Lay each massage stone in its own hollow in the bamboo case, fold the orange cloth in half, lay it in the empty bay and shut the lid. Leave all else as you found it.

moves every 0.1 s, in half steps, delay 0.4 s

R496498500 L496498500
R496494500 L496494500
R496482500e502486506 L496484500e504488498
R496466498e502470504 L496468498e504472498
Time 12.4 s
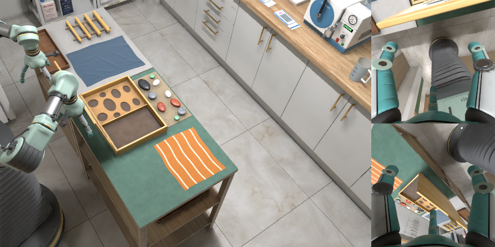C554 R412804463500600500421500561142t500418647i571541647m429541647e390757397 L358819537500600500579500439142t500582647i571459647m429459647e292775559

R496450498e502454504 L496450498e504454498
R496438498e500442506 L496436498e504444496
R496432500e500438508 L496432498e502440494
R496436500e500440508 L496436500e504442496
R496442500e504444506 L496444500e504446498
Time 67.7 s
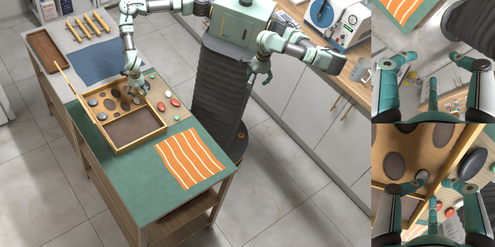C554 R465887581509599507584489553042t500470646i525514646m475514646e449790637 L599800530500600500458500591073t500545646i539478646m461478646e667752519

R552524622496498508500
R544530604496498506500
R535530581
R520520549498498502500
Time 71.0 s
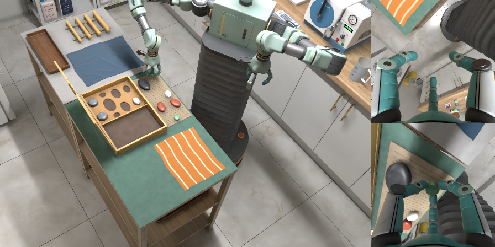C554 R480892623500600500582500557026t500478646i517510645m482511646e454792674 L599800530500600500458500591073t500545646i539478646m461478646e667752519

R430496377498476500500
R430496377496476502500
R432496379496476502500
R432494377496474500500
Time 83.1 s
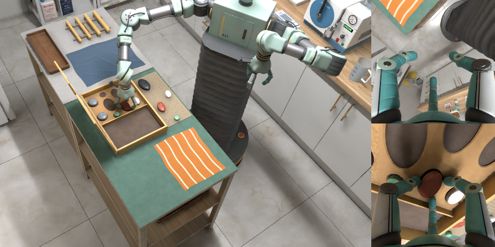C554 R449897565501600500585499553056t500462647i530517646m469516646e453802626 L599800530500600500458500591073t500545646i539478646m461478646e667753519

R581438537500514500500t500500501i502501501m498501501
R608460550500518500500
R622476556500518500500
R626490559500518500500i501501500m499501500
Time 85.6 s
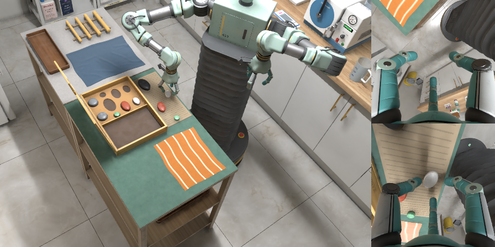C554 R507891591500600500597500525054t500465647i530517647m470518647e453807629 L599800530500600500458500591073t500545646i539478646m461478646e667753519

R500530502
R500522502
R500512502
hold
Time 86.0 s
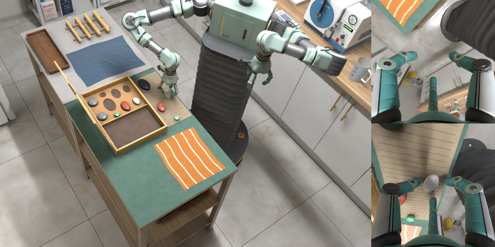C554 R506895592500600500597500525054t500465647i530517647m470518647e454809630 L599800530500600500458500591073t500545646i539478646m461478646e667753519

hold
Rt500505500i496498500m504498500
Rt500512500i490494500m510494500
Rt500505499i495497499m505497499
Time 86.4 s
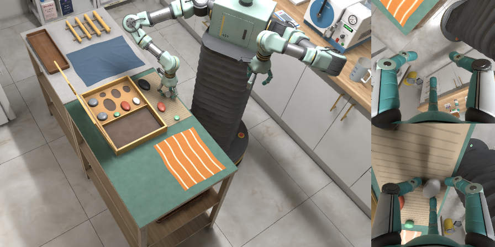C554 R505900591500600500597500525054t500465647i530517647m470518647e454811630 L599800530500600500458500591073t500545646i539478646m461478646e667753519

Rt500503500i498499500m502499500
Rt500502500i499500500m501499500
Rt500507498i494497498m506496498
Rt500510497i489494496m511493496
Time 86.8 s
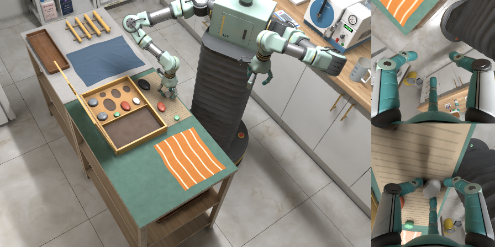C554 R505900591500600500597500525045t500470647i527516647m473516647e454811630 L599800530500600500458500591073t500545646i539478646m461478646e667753519

Rt500512495i487492494m514492494
R502492502i488492495
R494470502
R482442503500498500500t500507497i493495497m508494496
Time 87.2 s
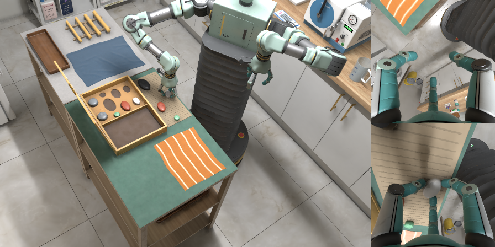C554 R505900591500600500597500525037t500474647i523514646m476514647e454811630 L599800530500600500458500591073t500545646i539478646m461478646e667753519

R454422504502494498500
R428418507502490496500
R402430510502484494500t500509497i491494497m510493496
R385448512502480492500t500510496i490493496m511493495
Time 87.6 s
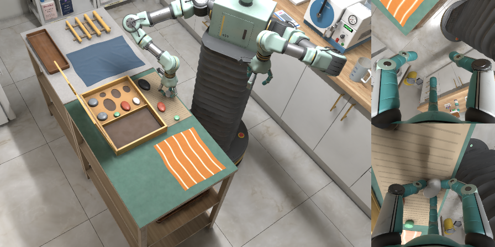C554 R505899592500600500597500525034t500476646i521513646m478514646e454811630 L599800530500600500458500591073t500545646i539478646m461478646e667753519

R375468514504478492500t500511496i489492495m512492495
R372482511504476492500e498464556
R370492511504476492500e498470542
R370498511502476494500
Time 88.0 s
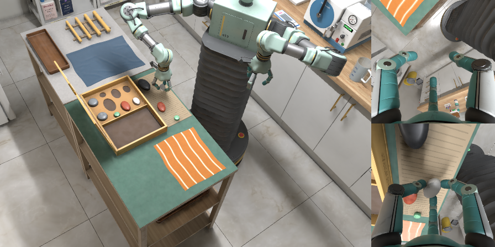C554 R495886592502600501595498530035t500475646i522513646m478513646e450800640 L599800530500600500458500591073t500545646i539478646m461478646e667753519

R372506511502476494500
R378510512504478494500
R396512510502482494500
R420512507502488496500
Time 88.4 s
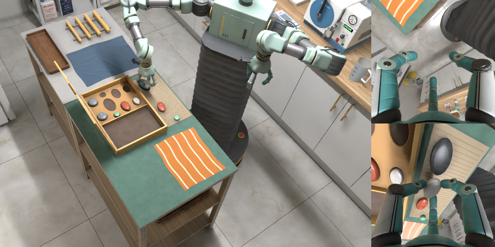C554 R473883594507600504590492543034t500475646i522513646m478513646e449793652 L599800530500600500458500591073t500545646i539478646m461478646e667753519

R454508504
R480502503500496502500
hold
R502496502
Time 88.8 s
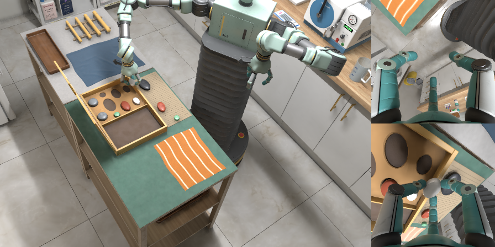C554 R452885596511599507584487553034t500475646i522513646m478513646e449792654 L599800530500600500458500591073t500545646i539478646m461478646e667753519

hold
hold
Rm511491495
hold
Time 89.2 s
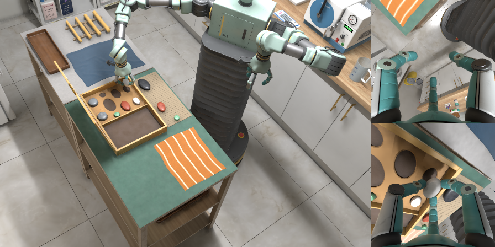C554 R445886597511599507582487556034t500475646i522513646m478513646e449792653 L599800530500600500458500591073t500545646i539478646m461478646e667753519

R504496500
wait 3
R506514500500502500500
R508532500500504500500
R508542502
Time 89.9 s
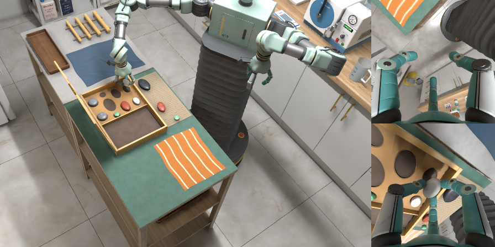C554 R445886597511599507582487556034t500475646i521513646m478513646e449792653 L599800530500600500458500591073t500545646i539478646m461478646e667753519

R506540502500504500500
R504532502
R504524502t500509497i492494497m509493497
R504512502t500503499i497498499m503498499
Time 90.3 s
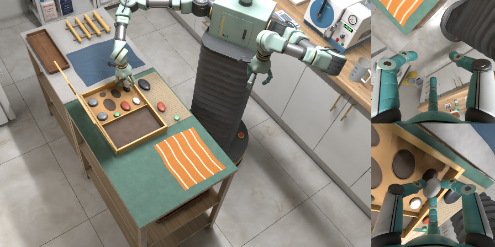C554 R446889596511599507582487555034t500475646i521513646m478513646e449793652 L599800530500600500458500591073t500545646i539478646m461478646e667753519

Rt500499500i501500500m499500500
Rt500498500i502501500m498501500
Rt500497500i503502500m497502500
hold
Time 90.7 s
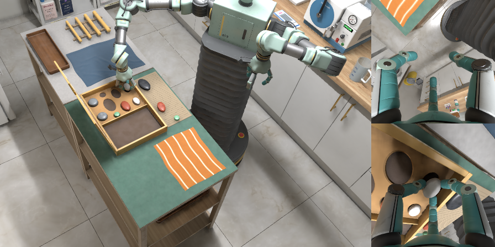C554 R446895597511599507583487554035t500475646i522513646m477513646e450796650 L599800530500600500458500591073t500545646i539478646m461478646e667753519

Rt500497500m499501500
hold
R504492500i502501500
R508468496500502500500
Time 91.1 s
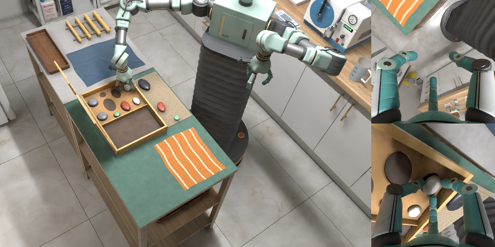C554 R446896597511599507583487554040t500472647i524514646m475514646e450797650 L599800530500600500458500591073t500545646i539478646m461478646e667753519

R520442491500504500500
R547434472500510502500
R578444453500516504500m499500500e497480474
R602464438498520506500i500501501
R613478430498522506500i501501501
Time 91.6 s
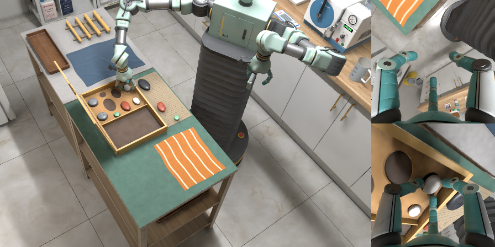C554 R447895596511599507583487554044t500469647i526514646m474515646e450796650 L599800530500600500458500591073t500545646i539478646m461478646e667753519

R617490428498522506500m499501500
R617494428498524506500
R617498428498524506500
R617496428498524504500
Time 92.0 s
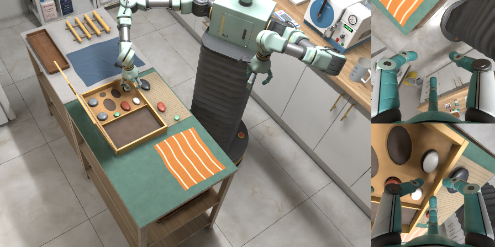C554 R457886590510599506587489547045t500469647i526515646m474515646e449793648 L599800530500600500458500591073t500545646i539478646m461478646e667753519

R617496428498522504500
R619498428498522504500e534524385
R617504428498522506500e542526381
R617510428498522506500e552530380
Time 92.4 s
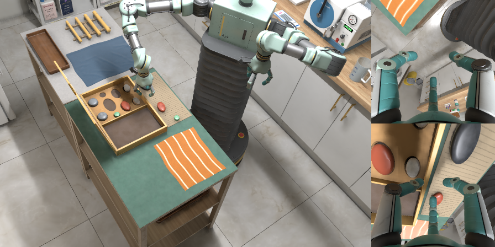C554 R476885577506600504593493535046t500469647i527516647m473516646e450795635 L599800530500600500458500591073t500545646i539478646m461478646e667753519

R613520432498522506500
R606526436498522506500
R590528445498518504500
R572524459
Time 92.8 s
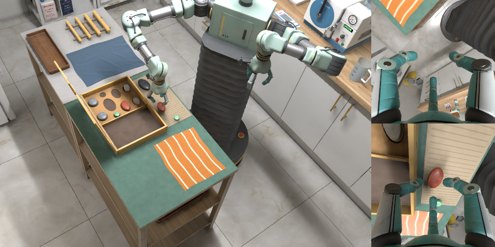C554 R496885564504600502597496523046t500469647i527516647m473516646e455799616 L599800530500600500458500591073t500545646i539478646m461478646e667753519

R543516476498506500500
R520506491498502500500
hold
hold
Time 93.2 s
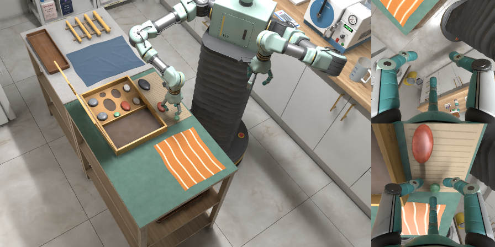C554 R514889553501600501599499510046t500469647i527516647m473516646e465806598 L599800530500600500457500591073t500545646i539478646m461478646e667753519

hold
hold
hold
hold
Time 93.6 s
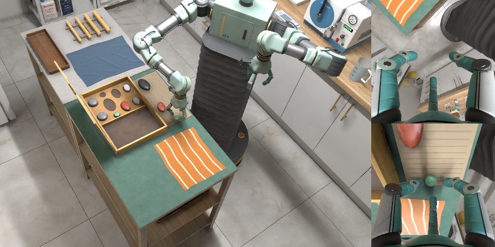C554 R519891549500600500600500508046t500469647i527516647m473516646e469809593 L599800530500600500458500591073t500545646i539478646m461478646e667753519

R498498504
hold
hold
hold
R500498502
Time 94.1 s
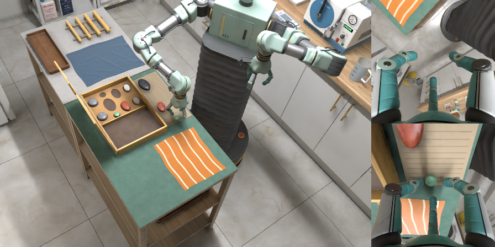C554 R519891549501600500600499508046t500469647i527516647m473516646e469809594 L599800530500600500458500591073t500545646i539478646m461478646e667753519

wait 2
R500512502
R498526502
R498536502500500502500
R496536502
R498530502
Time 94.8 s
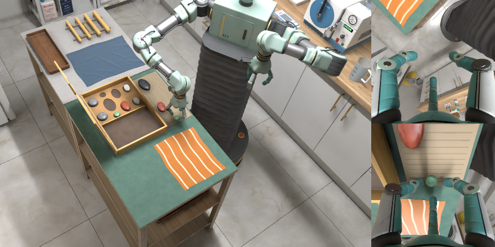C554 R519891550501600500600499508046t500469647i527516647m473516646e469809594 L599800530500600500458500591073t500545646i539478646m461478646e667753519

R498522502
hold
R500504502
hold
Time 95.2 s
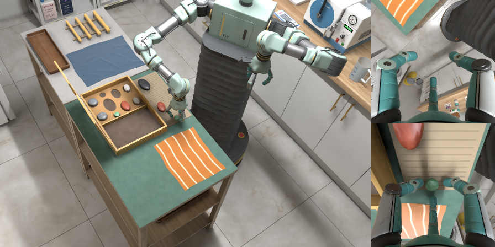C554 R518897549500600500600500508046t500469647i527516647m473516646e470812594 L599800530500600500458500591073t500545646i539478646m461478646e667753519

Rt500504500i496498500m503498500
Rt500512500i489494500m510494500
Rt500511500i490494500m510494500
Rt500503499i496497499m504498499
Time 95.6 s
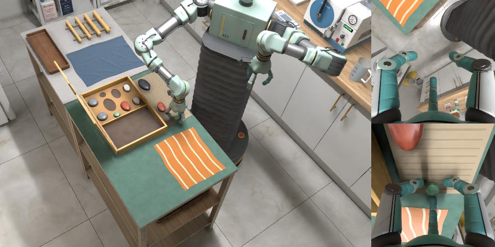C554 R518900549500600500600500508046t500469647i527516647m473516646e471814594 L599800530500600500458500591073t500545646i539478646m461478646e667753519

Rt500505497i494496496m507496496
Rt500507496i492495495m509494495
R498492504i492496497m508495497
R488470506t500507498
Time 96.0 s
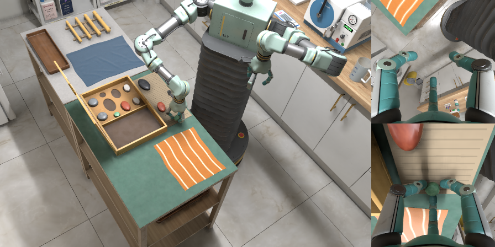C554 R518900549500600500600500508029t500478647i519511647m479512647e471814594 L599800530500600500458500591073t500545646i539478646m461478646e667753519

R472446511
R443430520m508495497
R415430529502500502500e448436550
R395440536504500502500e446438564
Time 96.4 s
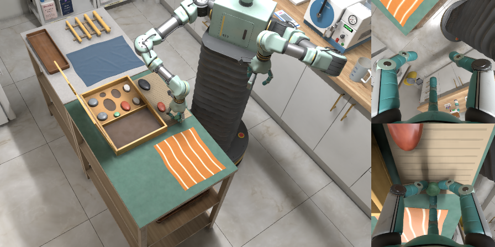C554 R518900549500600500600500508026t500479646i518510645m481511646e471814594 L599800530500600500458500591073t500545646i539478646m461478646e667753519

R382450540506500502500e452442566
R379462540506500502500
R377472540506500504500
R376482542506500504500
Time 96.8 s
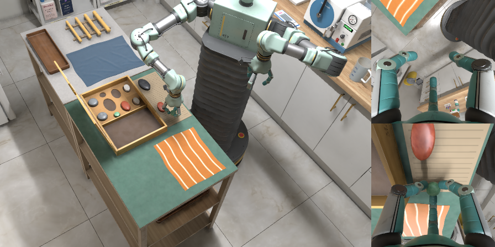C554 R510890552499600500600501508026t500480646i518510646m481511646e464807600 L599800530500600500458500591073t500545646i539478646m461478646e667753519

R374488542506500504500m508494496
R374492542506500504500
R372496541506500506500
R374496542506500506500
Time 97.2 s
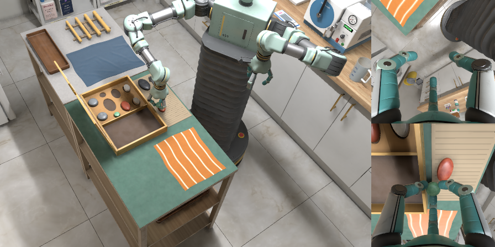C554 R489884558498600503600502508026t500480646i518510646m481511646e456798612 L599800530500600500458500591073t500545646i539478646m461478646e667753519

R374498542506500504500
R374498542506500504500
R372498541506500504500
R374500542506500506500
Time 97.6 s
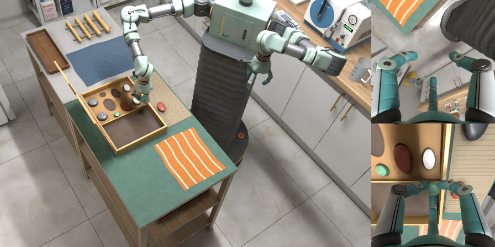C554 R468882565496600507600504508026t500479646i518510646m481511646e452795623 L599800530500600500458500591073t500545646i539478646m461478646e667753519

R374504542
R378508542506500504500
R382510540504500504500
R401510532504500504500
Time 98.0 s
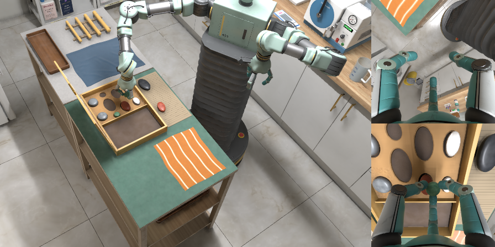C554 R446883572494599510600506508026t500479646i518510646m481511646e451793630 L599800530500600500458500591073t500545646i539478646m461478646e667753519

R423508525502500504500t500508496i491495495m510493495
R455504516t500509496i490494495m511492494
Rt500508496i492495496m509493495
Rt500506497i494496497m507494496
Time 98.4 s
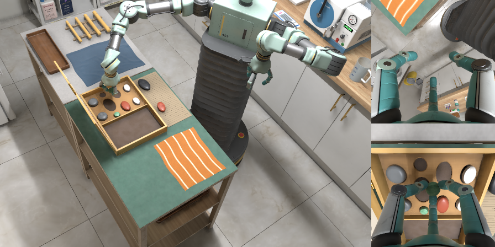C554 R424884579492599513599507508026t500479646i518510646m481511646e451795631 L599800530500600500458500591073t500545646i539478646m461478646e667753519

hold
hold
Rm508495497
hold
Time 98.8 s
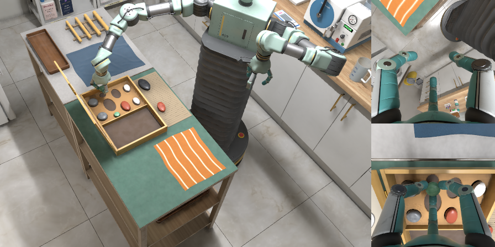C554 R413886582491599514599508508025t500479646i517510646m481510646e451797630 L599800530500600500458500591073t500545646i539478646m461478646e667753519

hold
R506496500
R506494500
hold
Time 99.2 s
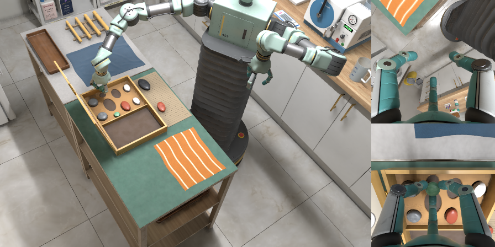C554 R413886582490599514599509508026t500479646i517510646m480510646e451797630 L599800530500600500458500591073t500545646i539478646m461478646e667753519

hold
hold
R504514502
R504532504
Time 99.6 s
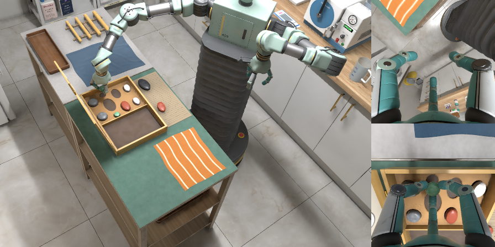C554 R414886582490599514599509508026t500479646i517510646m480510646e451797630 L599800530500600500458500591073t500545646i539478646m461478646e667753519

R506544504
R504542504
R504534502
R504524502t500505498i496497498m506496497
Rt500502499i499499499m502499499
